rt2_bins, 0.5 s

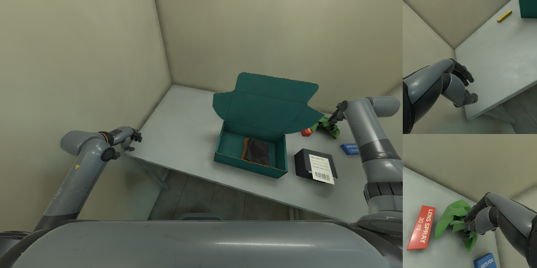R 581 -675 92, 2 -2 -100, 84 -54 3, 0, tips 16 37 124, 24 51 125, 6 50 125, -14 43 56. L 442 302 92, 9 -3 -100, -95 28 -9, 30, tips 17 -24 124, 26 -70 124, 6 -70 124, -15 -70 121. Base. Head 0 54. Camera 123 0 614, 58 0 -81, 0 -100 0

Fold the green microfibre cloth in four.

0 122 124 180 122 114 160 255 128 128 128 128 128 128 128 128 128 128 128 128 128 128 128 128 128 128 176 128 128 128 128 128 128 128 128 128 128 128 128 128 128 128 128 128
